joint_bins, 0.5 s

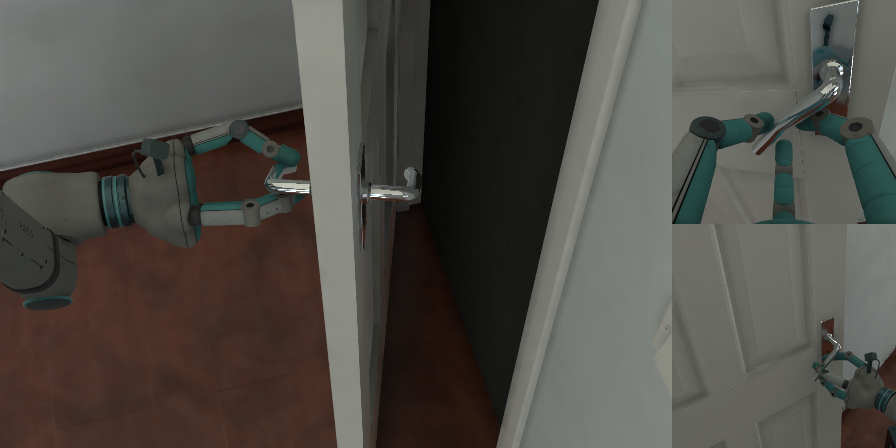R joints -30 13 38 110 -100 84 -71, 583 15 965, 65 -76 -4, -62 -50 -61, 28, tips 0 -23 178, 21 12 178, -21 12 178. Camera 23 -437 1918, 46 32 -83, 52 -85 -4

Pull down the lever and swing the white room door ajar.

127 133 133 114 125 141 182 51 128 119 129 132 130 128 124 130 128
